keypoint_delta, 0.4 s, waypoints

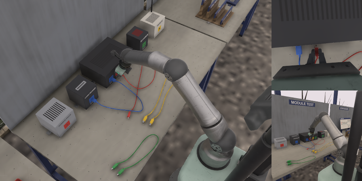R -82 1164 1020, -21 94 27, 56 -12 82, 12. Camera 1217, 0 79 61, 100 -1 0

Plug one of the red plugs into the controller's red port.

R492500505505499510492501491
